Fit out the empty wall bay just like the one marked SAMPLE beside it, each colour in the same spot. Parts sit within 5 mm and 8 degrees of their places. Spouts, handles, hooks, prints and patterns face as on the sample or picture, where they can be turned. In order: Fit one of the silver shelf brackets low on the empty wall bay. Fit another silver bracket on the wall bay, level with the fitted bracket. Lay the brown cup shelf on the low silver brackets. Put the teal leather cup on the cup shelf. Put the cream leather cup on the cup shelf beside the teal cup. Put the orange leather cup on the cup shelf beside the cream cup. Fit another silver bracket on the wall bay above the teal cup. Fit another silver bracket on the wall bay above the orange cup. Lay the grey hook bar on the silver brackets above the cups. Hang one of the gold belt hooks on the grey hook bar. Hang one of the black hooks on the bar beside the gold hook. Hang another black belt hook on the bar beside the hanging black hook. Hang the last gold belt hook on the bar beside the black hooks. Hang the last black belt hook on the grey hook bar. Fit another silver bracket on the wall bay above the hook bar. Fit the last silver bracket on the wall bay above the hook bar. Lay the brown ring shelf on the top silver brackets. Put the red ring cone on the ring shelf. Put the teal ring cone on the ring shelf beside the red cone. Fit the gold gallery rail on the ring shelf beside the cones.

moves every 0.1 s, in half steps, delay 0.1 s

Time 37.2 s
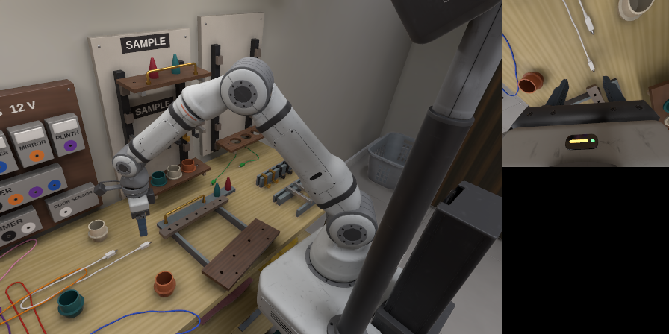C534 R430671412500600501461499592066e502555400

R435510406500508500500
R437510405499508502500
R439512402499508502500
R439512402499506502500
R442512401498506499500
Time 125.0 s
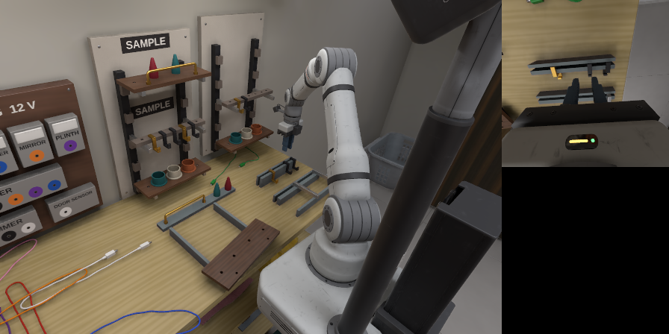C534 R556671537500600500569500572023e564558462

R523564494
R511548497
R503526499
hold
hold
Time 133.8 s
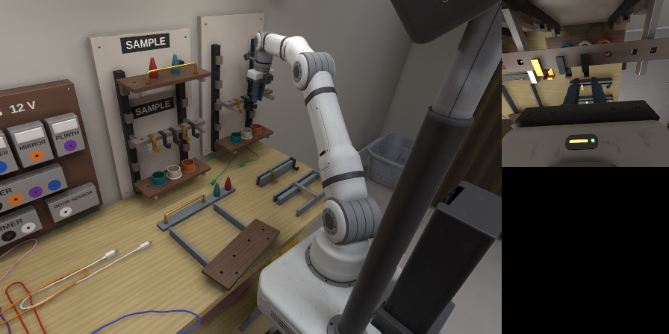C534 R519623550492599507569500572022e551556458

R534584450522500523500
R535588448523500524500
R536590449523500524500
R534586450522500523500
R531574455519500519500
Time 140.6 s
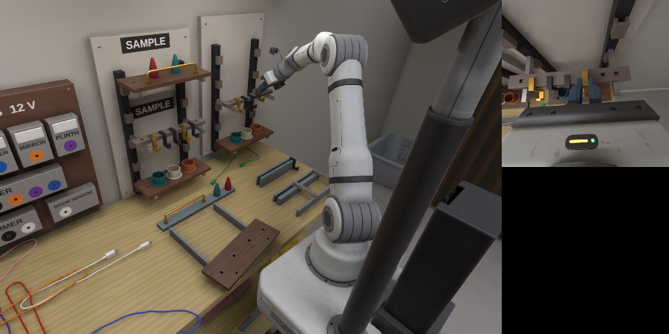C534 R520613565449571548569500573011e563546448

hold
R499506502
R497510501
R497514501
R499516502
R500518500
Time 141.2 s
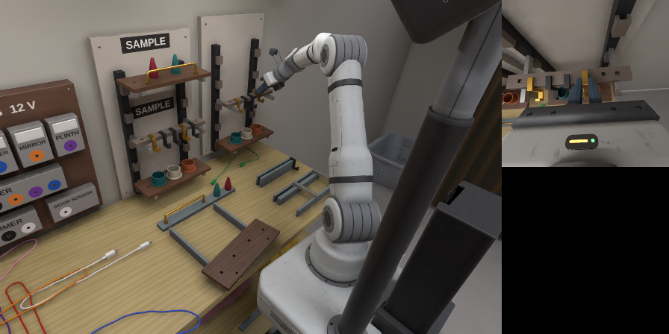C534 R519615565449571548569500572011e563546449

R500518500
R500512500
hold
hold
R500502500500500500510
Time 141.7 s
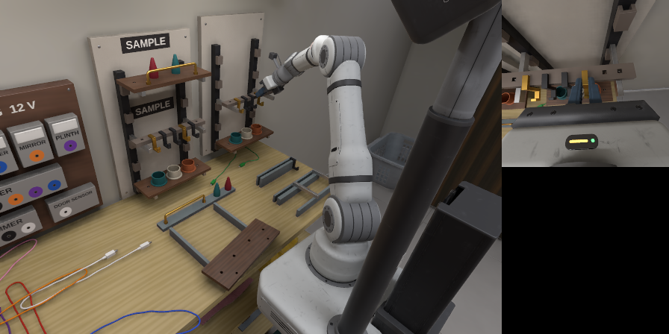C534 R519618565449571548569500572011e563547450

R500502500500500500508
hold
hold
hold
hold
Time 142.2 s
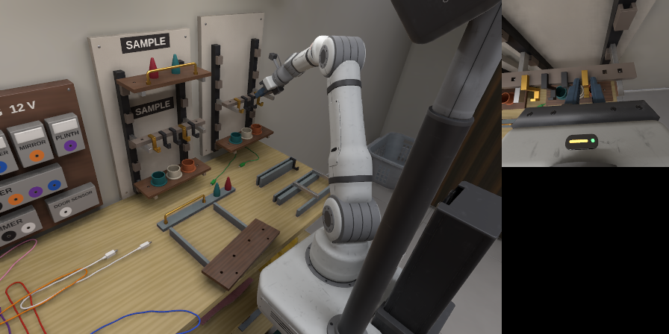C534 R519618565449571548569500572019e563547450

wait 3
R510488490
R522478480
R535482473
R539504473500500500504
R545538479
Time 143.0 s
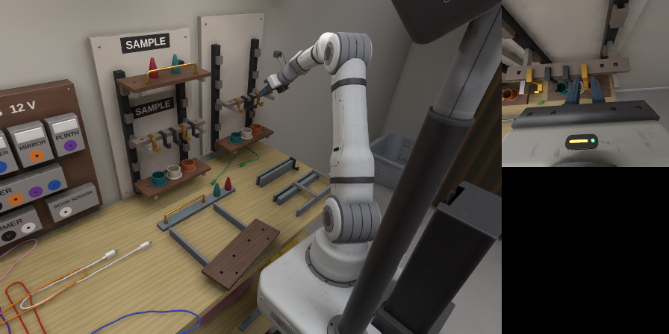C534 R525616561449571548569500572022e566543445

R552566480
R558584481
R559588479
R559590479
R561590480
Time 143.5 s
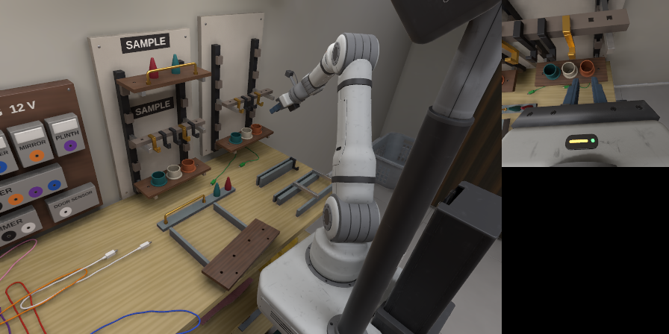C534 R539636556449571549569500573023e571545448

R561588480
R559588479
R559588479
R559590479
R559588479
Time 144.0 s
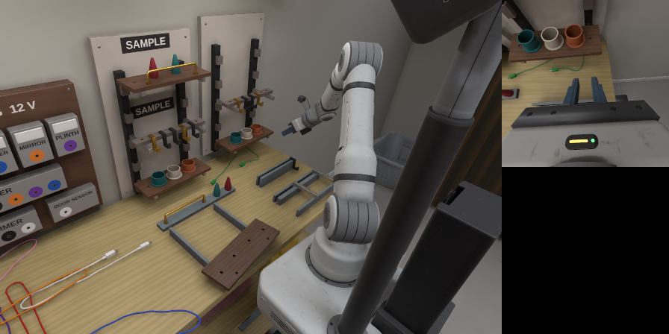C534 R554658551448571549569500573023e579552456

R556584480
R547572484502502501500
R533560488
R520548493500500500500
R512540495
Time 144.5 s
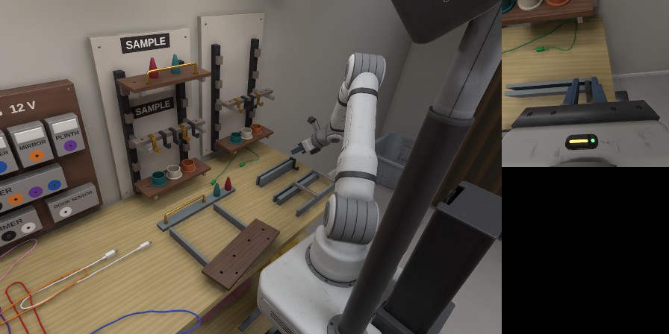C534 R565676547448570549569500572023e586561464

R505522498
R503508499
hold
R500500500
hold
hold
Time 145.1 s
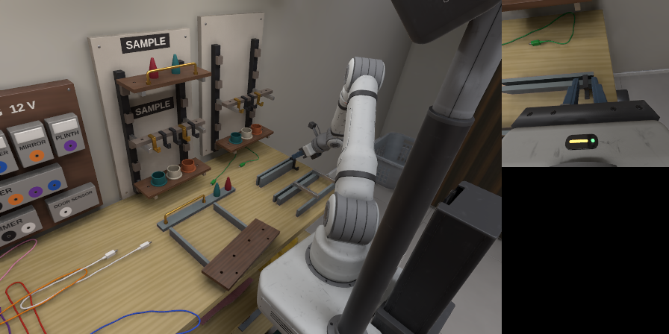C534 R566679547448570549569500572023e586562465

hold
R500512500
R500524500
R500530500
R500528500
R500516500
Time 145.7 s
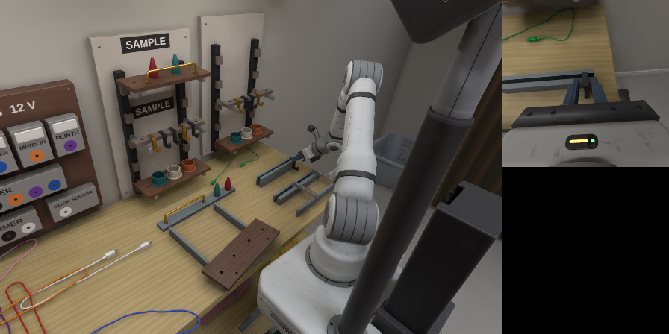C534 R566684547448570549569500572023e587566468

hold
R500500500
R499500497500500500477
hold
R500500500
hold
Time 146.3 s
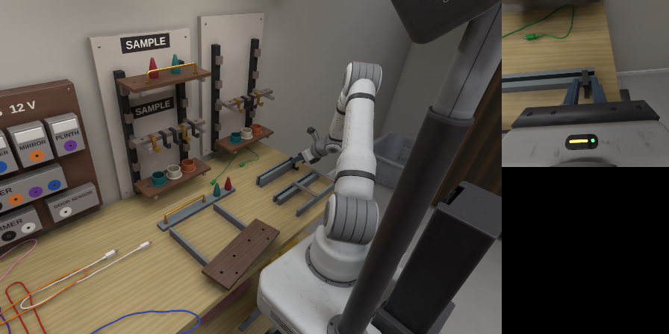C534 R566685547448570549569500572014e587566468

hold
hold
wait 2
R500480500
R500460500
R505442496
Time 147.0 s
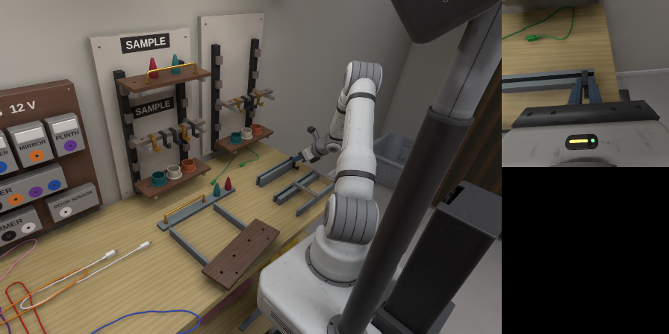C534 R566682547449570549569500572011e586564466

R509438491501498503500
R521426482500496504500
R527412471500494504500
R522398471498494504500
R508392481499494502500
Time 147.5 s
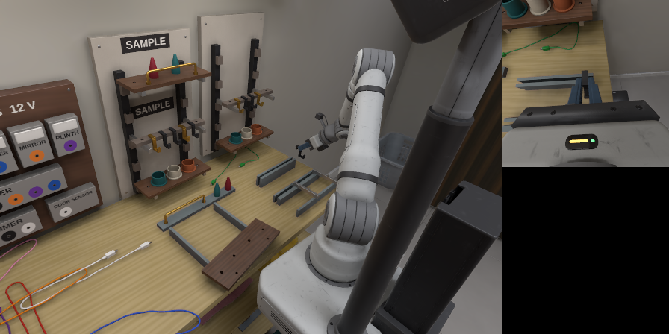C534 R570661542445569548567502574011e588552454

R484394500497494501500
R464398517
R446408532498498499500
R437416541499500497500
R429424548499502497500
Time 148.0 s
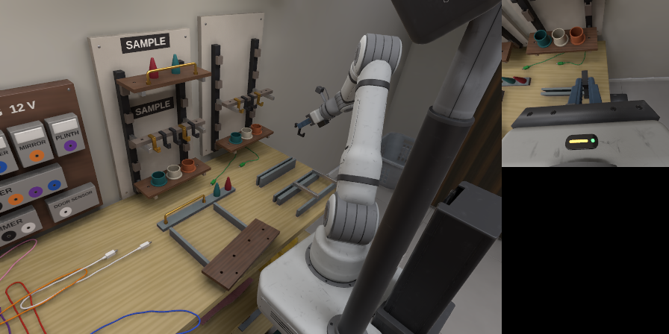C534 R561637546445570545565503576011e581543445

R426428553
R424434557501502498500
R424438557501504498500
R422438556501504498500
R422440556501504498500
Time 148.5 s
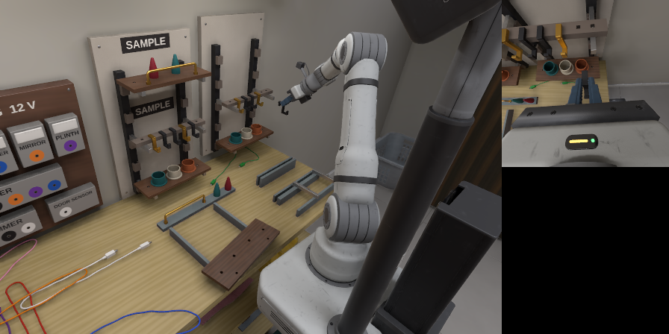C534 R542620560447572546567502574011e572544447

R431450552501504498500
R441462546503504499500
R453482536
R466500529
R482508517
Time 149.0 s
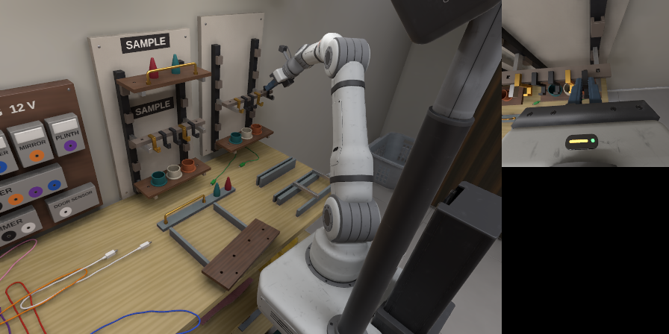C534 R528612571449572548569500573011e566549453

R494504508
hold
hold
hold
R498506499
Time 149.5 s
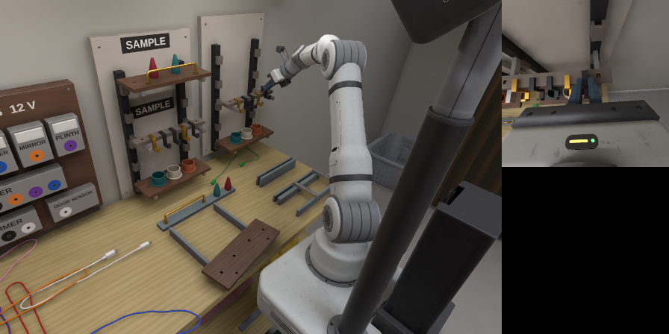C534 R527613572449572548569500573011e566550454

R498510499
R497516501
R499516502
R500518500
R500516500
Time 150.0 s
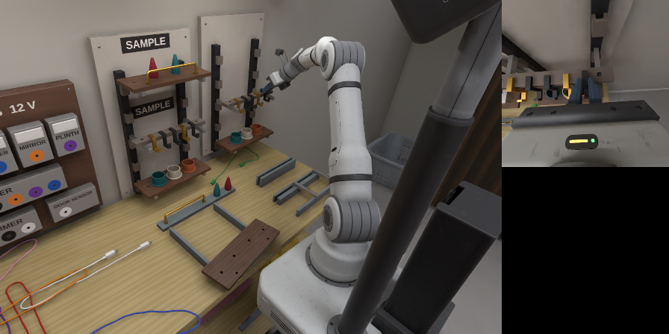C534 R526617572449572548568500573011e565551455

R500510500
R500504500
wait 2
R500502500500500500510
R500502500500500500508
hold
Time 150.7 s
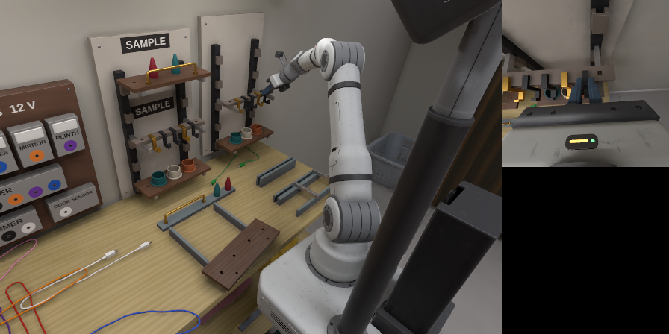C534 R526618572449571548569500573012e565551455

hold
hold
R501498498
hold
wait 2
R512488491
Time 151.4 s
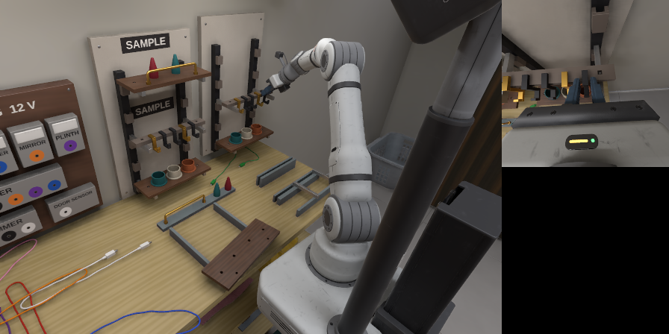C534 R526618572449571548569500573019e565551455

R523478478
R531480464498500499500
R533496456496500498507
R537526445494500494500
R542548434493500492500
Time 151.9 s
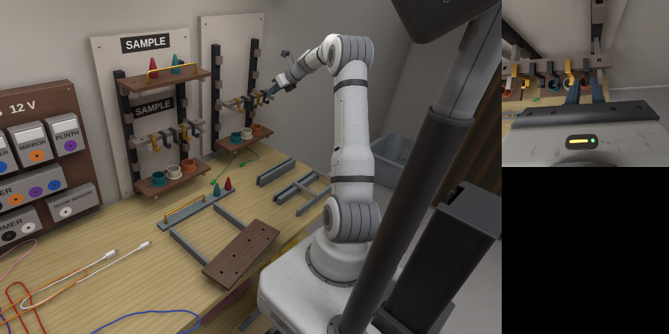C534 R534617563450573547569501573023e569545448

R543562423491500491500
R547568421490500490500
R548570419490500490500
R546570418490500490500
R546568418490500490500
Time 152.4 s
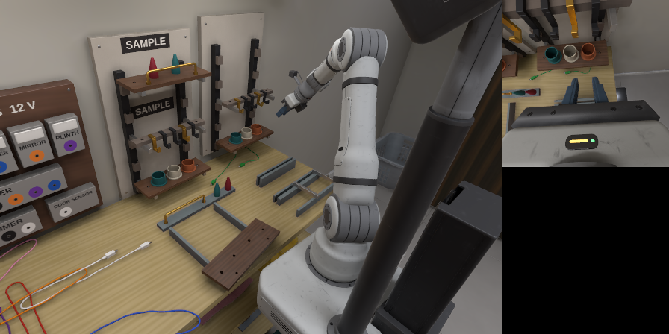C534 R545634543456580541569501572026e572540440

R546568418490500490500
R547568421491500488500
R548568419491500488500
R546568418490500490500
R546570418490500490500
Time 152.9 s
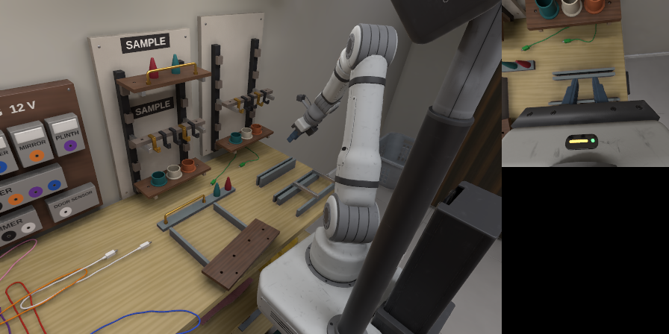C534 R557652523464587534569500572026e575537435

R547568421491500491500
R546568418491500491500
R546566418490500490500
R544564422490500490500
R538558434491500491500
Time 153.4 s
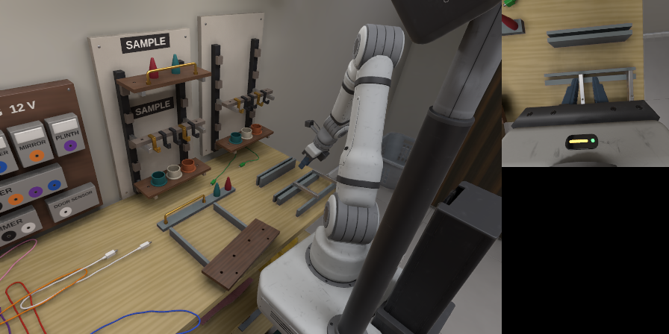C534 R569669502471592527569500572026e579538436

R530550448493500492500
R520544467
R512538482
R505526491498500499500
hold
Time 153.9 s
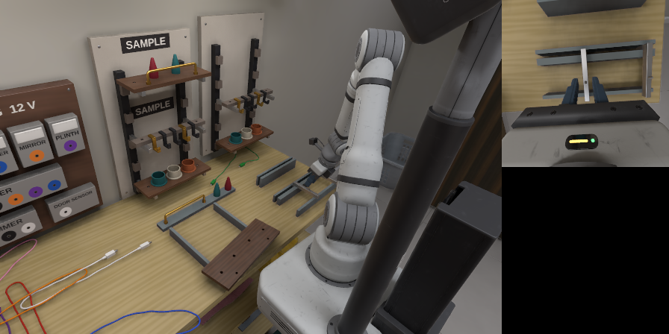C534 R574679494474594524569500572026e581541441

hold
R500500500
hold
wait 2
R500514500
R500528500
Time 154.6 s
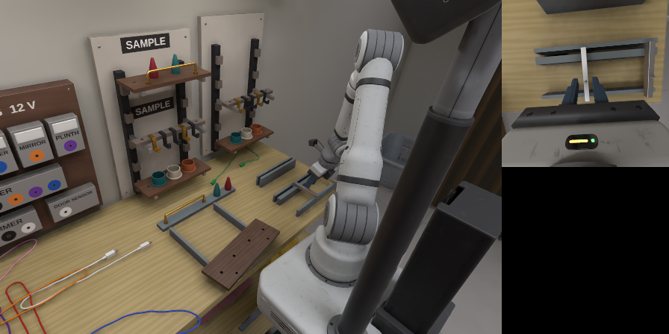C534 R573680494475594524569500572026e582541442

R500538500
R500538500
R500536500
R500532500
R500520500
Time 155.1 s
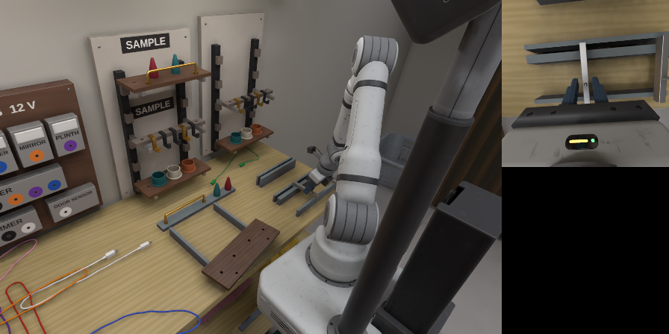C534 R573689495475594524569500572026e583547450

hold
hold
R500500500500502500474
hold
hold
